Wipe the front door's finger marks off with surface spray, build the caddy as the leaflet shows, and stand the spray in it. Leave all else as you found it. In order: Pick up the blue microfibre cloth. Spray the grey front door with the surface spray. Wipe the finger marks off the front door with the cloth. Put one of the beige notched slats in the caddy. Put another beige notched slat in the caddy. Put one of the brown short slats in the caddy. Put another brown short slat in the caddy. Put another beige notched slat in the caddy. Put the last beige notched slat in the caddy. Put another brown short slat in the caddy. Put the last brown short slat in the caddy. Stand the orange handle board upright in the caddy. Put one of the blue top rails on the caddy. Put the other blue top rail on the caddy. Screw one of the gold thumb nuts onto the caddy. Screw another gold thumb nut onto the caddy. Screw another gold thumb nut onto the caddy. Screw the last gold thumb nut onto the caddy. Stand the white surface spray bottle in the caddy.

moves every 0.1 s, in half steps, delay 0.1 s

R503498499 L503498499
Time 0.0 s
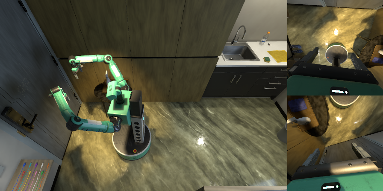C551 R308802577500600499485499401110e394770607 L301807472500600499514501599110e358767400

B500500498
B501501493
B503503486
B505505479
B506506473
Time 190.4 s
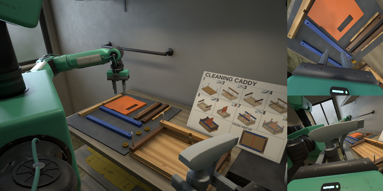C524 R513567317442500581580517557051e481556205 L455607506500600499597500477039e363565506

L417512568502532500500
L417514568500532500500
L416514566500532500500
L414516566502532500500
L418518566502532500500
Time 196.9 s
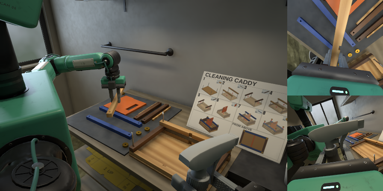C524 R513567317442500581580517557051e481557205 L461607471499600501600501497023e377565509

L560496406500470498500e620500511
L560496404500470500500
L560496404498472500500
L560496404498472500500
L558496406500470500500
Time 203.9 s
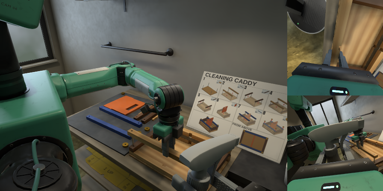C524 R513567317442500581580517557051e481557205 L514618391500600501567500574023e472569473

L498500500
L496520501
L496542501
L496552503
L498550500
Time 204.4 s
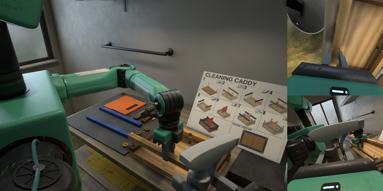C524 R513567317442500581580517557051e481557205 L514626391499600501567500574023e471573473

L498538500
L498522500
L498508500
hold
L496498501
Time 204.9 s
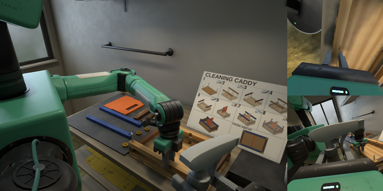C524 R513567317442500581580517557051e481557205 L514632391500600501567500574023e471576473

hold
L496498501500500500510
hold
hold
hold
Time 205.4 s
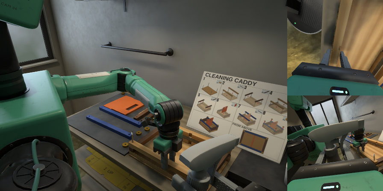C524 R513567317442500581580517557051e481557205 L514632391500600501567500574033e471576473

hold
hold
L498452500
L498406502
L496390509500498500500
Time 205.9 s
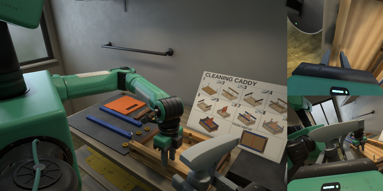C524 R513567317442500581580517557051e481557205 L514622391500600501567500574033e471571473

L494408521500492500500
L491444552500480500500
L487480584500468500500
L484500601498462500500
L484504602498460500503
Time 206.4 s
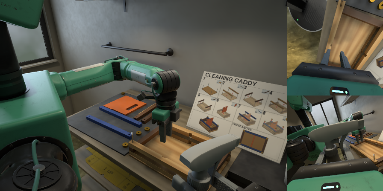C524 R513567317442500581580517557051e481557205 L512610407500600500550500587033e461565484

L484504601500460500500e433498555
L486504600502460500500
L486502600502462500500
L484504601500462500500
L484504602500460500500
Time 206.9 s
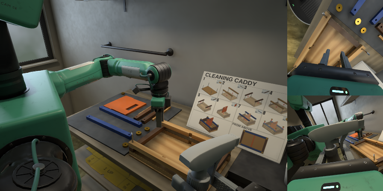C524 R513567317442500581580517557051e481557205 L508611433500600500516500599036e442566498

L484504602500460500503
L484502602500462500500
L486502600500462500500
L486502600502462500500
L486504600502462500500e442498519
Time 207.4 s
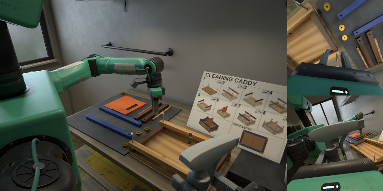C524 R513567317442500581580517557051e481557205 L505612460500600500480500598039e424567506

L484504601500460500500e446492516
L484504602500460500500e450494513
Re504498501 L486502602500462500500e459502509
L486502602500462500500
L484504601500460500500
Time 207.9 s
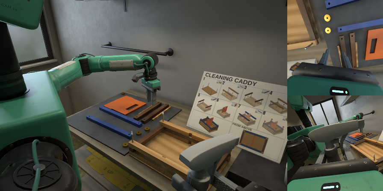C524 R513567317442500581580517557051e481556205 L501614487500600499446501584039e411566509

L485504598502462500500
L487502586502468500500
L490504569502474500500
L491510552500478500500
L493520538500484500500
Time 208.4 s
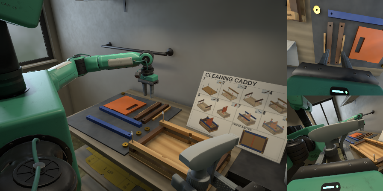C524 R513567317442500581580517557051e481556205 L498615508500600500425500566039e405567510

L494534521
L497542509502498500500
L498532502
hold
L498500498
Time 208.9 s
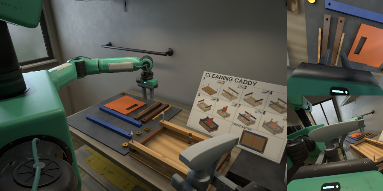C524 R513567317442500581580517557051e481556205 L498623511500600500422500563039e405570510

hold
hold
hold
hold
hold
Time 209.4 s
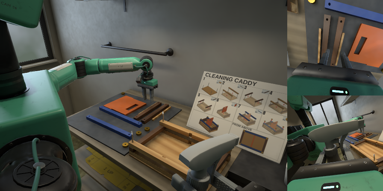C524 R513567317442500581580517557051e481556205 L498623511500600500422500563039e405570510

L500498498
hold
hold
hold
L496524503500500500496
